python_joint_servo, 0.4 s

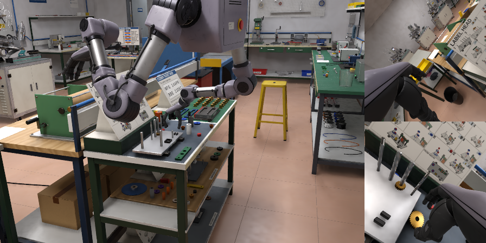R joints -18 13 101 20 -44 -10, 373 -321 851, 3 2 -100, 99 16 3, 57, tips 15 11 124, 24 83 125, 5 83 126, -11 40 66, -27 38 59. L joints 14 27 138 -160 104 -172, 438 231 1196, 13 16 -98, -99 11 -12, 96, tips 15 12 123, 26 -105 124, 5 -106 125, -16 -106 122, -40 -102 103. Torso joints 627. Base. Camera -514 1178 1424, 46 -84 -30, -88 -48 -2
right.servo_j([-0.318, 0.228, 1.759, 0.342, -0.771, -0.178])
right.gripper.move(0.057)
right.move_thumb(0.015, 0.011, 0.124)
right.move_index(0.024, 0.083, 0.125)
right.move_middle(0.005, 0.083, 0.126)
right.move_ring(-0.011, 0.040, 0.066)
right.move_little(-0.027, 0.038, 0.059)
left.servo_j([0.242, 0.465, 2.403, -2.798, 1.819, -2.994])
left.gripper.move(0.096)
left.move_thumb(0.015, 0.012, 0.123)
left.move_index(0.026, -0.105, 0.124)
left.move_middle(0.005, -0.106, 0.125)
left.move_ring(-0.016, -0.106, 0.122)
left.move_little(-0.040, -0.102, 0.103)
torso.move(0.627)
base.move(0.000, 0.000, 0.000)

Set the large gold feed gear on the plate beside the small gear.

right.servo_j([-0.316, 0.224, 1.748, 0.342, -0.762, -0.185])
right.move_index(0.024, 0.082, 0.125)
right.move_middle(0.005, 0.084, 0.126)
right.move_little(-0.028, 0.037, 0.059)
